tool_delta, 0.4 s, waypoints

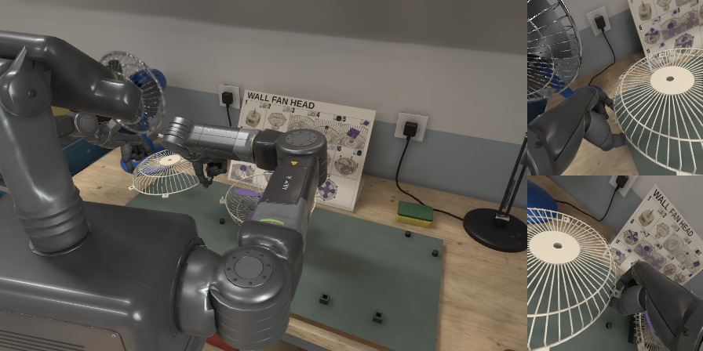R -158 596 871, 0 100 0, 46 0 89, 0, tips 15 37 124, 16 55 126, 6 44 72, -9 41 65, -21 39 58. L -370 616 981, 31 94 -12, -46 3 -89, 32, tips 15 -14 124, 15 -79 125, 6 -44 75, -10 -40 66, -22 -39 59. Base. Camera 714, 0 55 83, 100 1 0

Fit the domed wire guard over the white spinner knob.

R440490468500500511501t500500500i500500500m500500499r500500500l500500500 L571486490496500510499t502499500i500500500m500500500r500500499l500500500 B500500500
